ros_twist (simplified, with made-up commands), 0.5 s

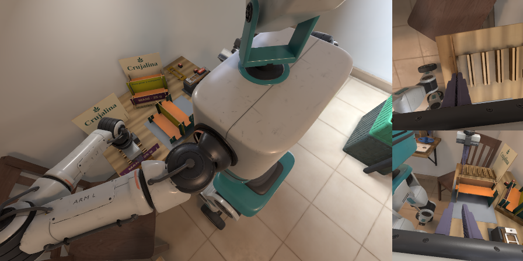R 316 -151 157, 2 82 -57, 100 -3 0, 22. L 344 297 65, 0 0 -100, 100 -3 0, 2. Base. Camera -41 295 772, 37 -32 -87, -72 -70 -4

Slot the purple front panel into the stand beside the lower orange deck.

right_twist: {linear: {x: 0.000, y: 0.000, z: 0.000}, angular: {x: 0.00, y: 0.00, z: 0.00}}
right_gripper: {position: 0.022}
left_twist: {linear: {x: 0.023, y: -0.064, z: 0.101}, angular: {x: -0.02, y: 0.00, z: -0.58}}
left_gripper: {position: 0.000}
cmd_vel: {linear: {x: 0.000, y: 0.000}, angular: {z: 0.000}}
